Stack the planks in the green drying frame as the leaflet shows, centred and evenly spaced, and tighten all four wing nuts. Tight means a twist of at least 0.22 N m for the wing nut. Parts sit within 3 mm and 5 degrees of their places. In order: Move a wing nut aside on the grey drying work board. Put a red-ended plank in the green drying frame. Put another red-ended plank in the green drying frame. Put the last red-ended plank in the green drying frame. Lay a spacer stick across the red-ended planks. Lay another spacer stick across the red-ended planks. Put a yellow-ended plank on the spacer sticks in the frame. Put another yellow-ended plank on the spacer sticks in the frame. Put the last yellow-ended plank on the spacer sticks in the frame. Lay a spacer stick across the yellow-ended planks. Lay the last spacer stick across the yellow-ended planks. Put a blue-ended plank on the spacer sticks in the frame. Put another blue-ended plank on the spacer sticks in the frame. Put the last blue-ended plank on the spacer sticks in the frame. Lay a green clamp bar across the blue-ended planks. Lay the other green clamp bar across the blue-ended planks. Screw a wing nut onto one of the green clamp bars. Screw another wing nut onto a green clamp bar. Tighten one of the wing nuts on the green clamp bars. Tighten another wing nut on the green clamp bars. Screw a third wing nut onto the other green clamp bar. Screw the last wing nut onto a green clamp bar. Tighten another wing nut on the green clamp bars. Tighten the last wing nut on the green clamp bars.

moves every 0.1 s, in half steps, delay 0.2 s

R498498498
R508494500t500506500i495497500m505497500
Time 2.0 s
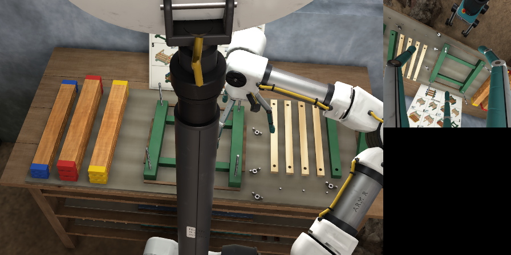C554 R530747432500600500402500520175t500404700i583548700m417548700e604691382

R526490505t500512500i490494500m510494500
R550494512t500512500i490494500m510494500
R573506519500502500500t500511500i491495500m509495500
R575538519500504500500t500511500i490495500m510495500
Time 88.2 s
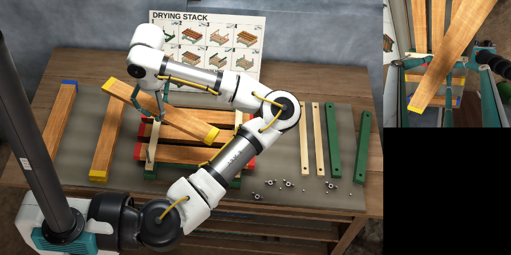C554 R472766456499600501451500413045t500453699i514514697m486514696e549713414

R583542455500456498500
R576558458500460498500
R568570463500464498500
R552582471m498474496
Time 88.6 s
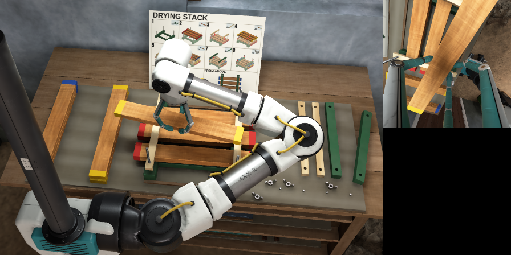C554 R488772448499600500476500403045t500453699i514514697m486514696e561719400

R537586477500488498500
R520582485
R509570491
R503550496
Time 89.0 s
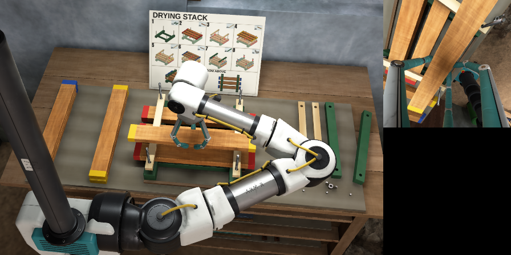C554 R498787443500600500490500401045t500453699i514515697m486514696e568728388

R498534498
R498516498
hold
hold
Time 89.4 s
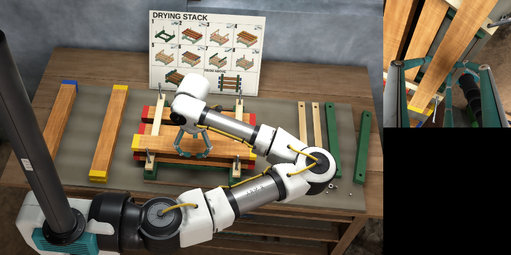C554 R499797443500600500490500401045t500453699i514515697m486514696e569733386

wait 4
R496502497
R496508497500502500500
R497512496e501500494
R498512498
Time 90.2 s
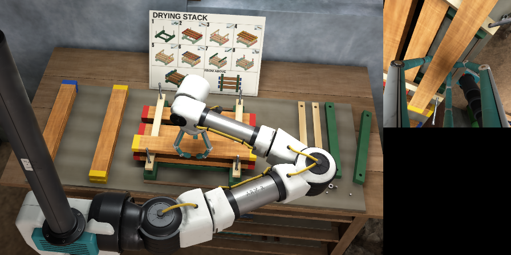C554 R499798443500600500490500401045t500453699i514515697m486514696e569733385

R498508498
R498504498
R498500498
hold
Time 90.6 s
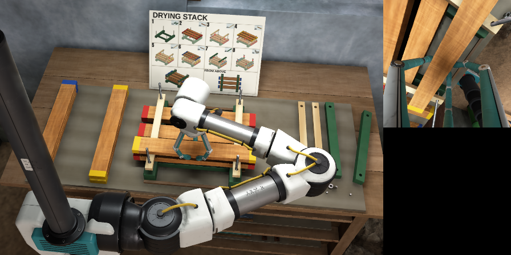C554 R499800443500600500489500401045t500453699i514515697m486514696e569733385

hold
Rt500522496i499490498m501490498
Rt500501500i500500501m501500500
R498498498t500499500i501500500m499500500
R498496498t500499500i502500500m498500500
R498484498t500499500i503500500m497500500
R494472501t500498500i504501500m496501500
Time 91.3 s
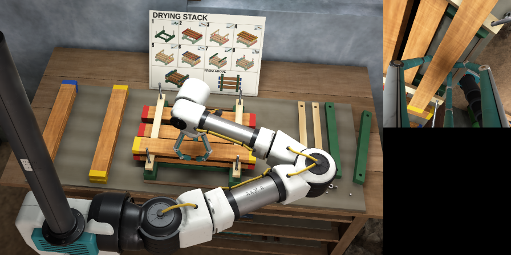C554 R499801443500600500489500401048t500451699i514516697m486516696e570733385

R477458509t500492501i516505502m484505502
R455452520500502500500t500486501i529510502m472511503
R425456534500520500500t500484500i529511502m471511502
R401470545500540500500t500491500e446480600
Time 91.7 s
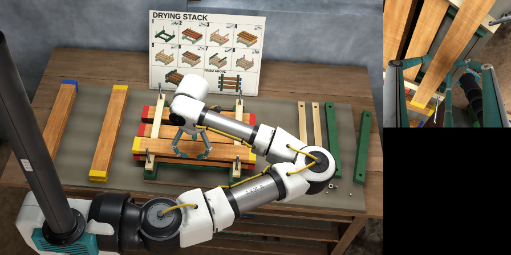C554 R497796443500600500489500401066t500445700i525519698m475519698e569732386

R386480551500556500500t500499500m492503500
R382488553500564500500t500503500
R380492553500568500500t500504500i501500500
R382494553500570500500t500504500
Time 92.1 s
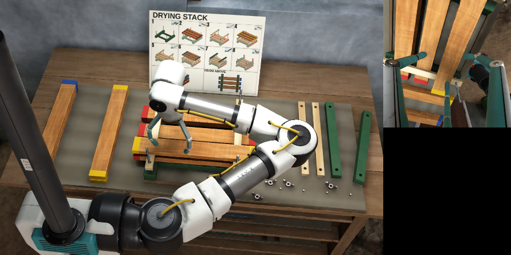C554 R481791452500600500465500406106t500434700i549529699m451529699e560729403

R382496555502570500500t500504500e412488587
R382498553502570500500t500505500
R382502553502570500500t500504500
R382506553502572502500
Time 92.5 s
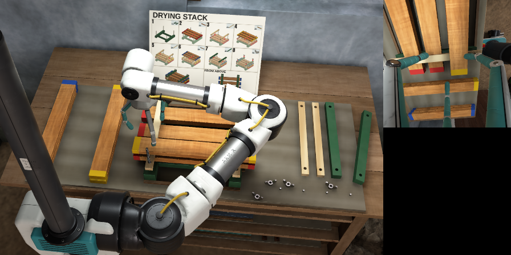C554 R460790462500600499429500429104t500439700i549529699m451529699e544727422

R384514553502572500500
R386520551502570500500e400504553
R391534548502568500500e403510546
R401544543502564502500e408518538
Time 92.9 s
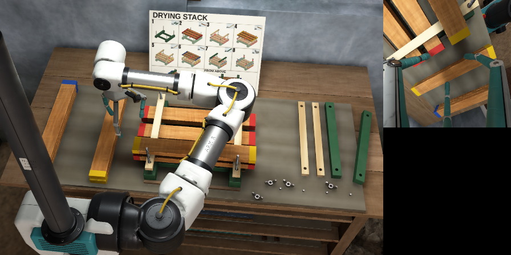C554 R439792472500600499406500466102t500442700i549529699m451529699e525726435

R425556532502554500500
R451558522502542500500
R475552509502526500500
R490538503
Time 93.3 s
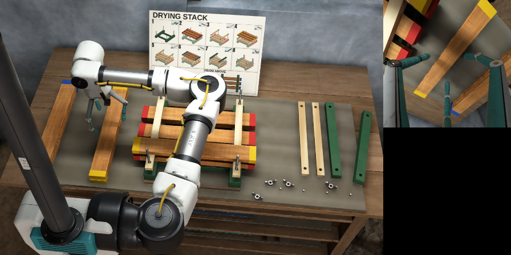C554 R423801479501600499400501503102t500442700i549529699m451529699e508728443

R496522499
hold
hold
hold
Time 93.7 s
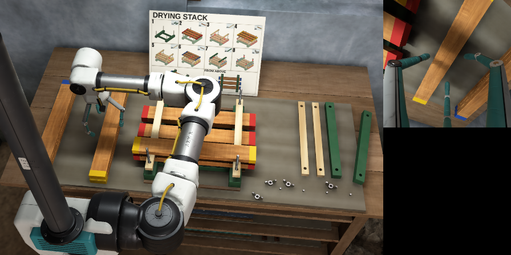C554 R421807480500600500401500511102t500442700i549529699m451529699e505733444

hold
R498498498
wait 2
R498510498
R498522498
R498532500
R496532499
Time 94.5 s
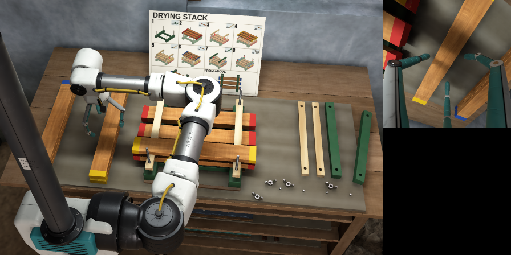C554 R421808480500600500401500511102t500442700i549529699m451529699e505733444

R496528499
R496520497
R498510500
hold
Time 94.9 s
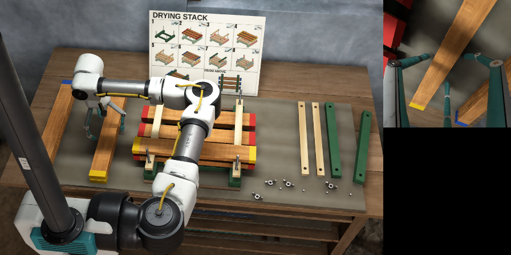C554 R421814480500600500401500511102t500442700i549529699m451529699e505736444

hold
R498498498
hold
Rt500503500i498498500m502498500
Rt500508500i493496500m507495500
Rt500512500i490494500m511494500
Rt500512500i489494500m511494500
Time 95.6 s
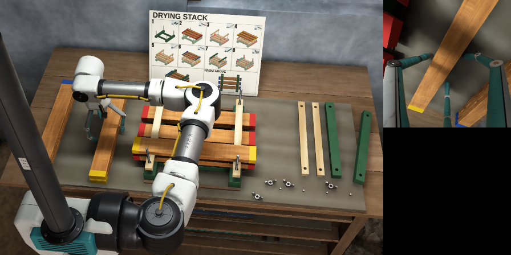C554 R421815480500600500401500511101t500443700i549528699m451529699e505737444

Rt500512500i490494500m510494500
Rt500499500i490494500m510494500
Rt500501500i499499500m501499500
Rt500514497i488491497m512492497
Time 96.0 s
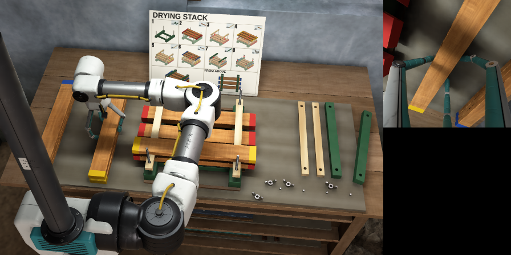C554 R421815480500600500401500511073t500456700i537522700m463521699e505737444

Rt500529494i476484493m523485493
Rt500534491i464478487m536478487
Rt500533492i472477489m528478490
Rt500538490i481474491m519475491
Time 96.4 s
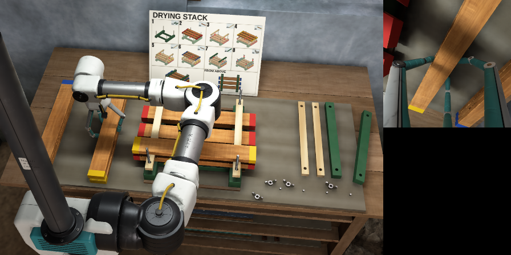C554 R421815480500600500401500511060t500457699i527520698m473520698e505737444

Rt500536491i491474494m509474494
Ri492473494m508473494
Ri493473494m507472494
Rt500537491i494472494m506472494
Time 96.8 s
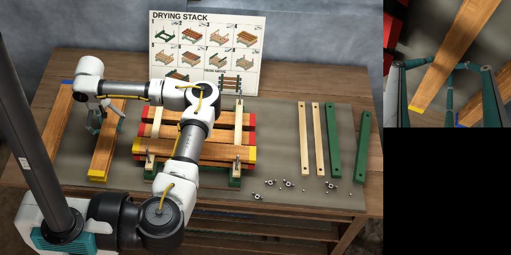C554 R421815480500600500401500511046t500457699i513519695m487519695e505737444

Ri495473494m505472494
Ri496473495m504472494
Ri497473495m503472495
R498494498i499472495m501472495
hold
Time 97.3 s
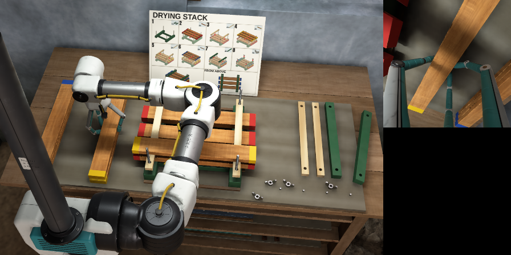C554 R421815480500600500401500511046t500455699i514517696m486516696e505737444

Ri501472495m500471495
hold
hold
R498480498
R498462498500498500500
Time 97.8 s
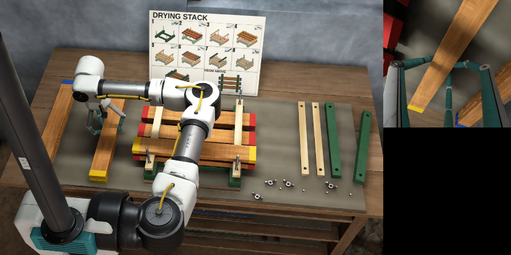C554 R421815480500600500401500511046t500454699i515515696m486515696e505737444

R500434498502490500500e506462499
R504412497500478500500e508450497
R511390495500466500500e511440495
R517376494500458498500e515440492
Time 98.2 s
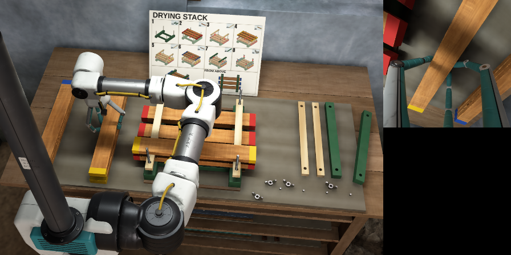C554 R421810480500600500400500509046t500454699i515515696m486515696e506735444

R529374492500454498500e524438487
R542376487500454498500
R559384484498454500500
R571394481498452500500
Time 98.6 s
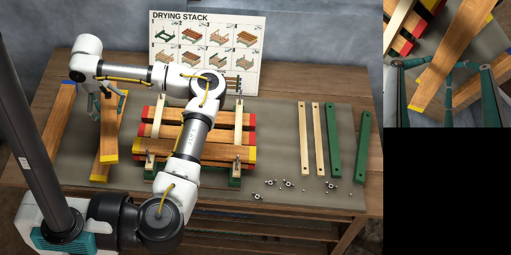C554 R424790480500600501401500486046t500454699i515515696m486515696e508724442

R587410479498452498500
R600426475500452498500e581458452
R611444472500454498500t500541491m499473495e593462442
R619460471500454498500e597478436
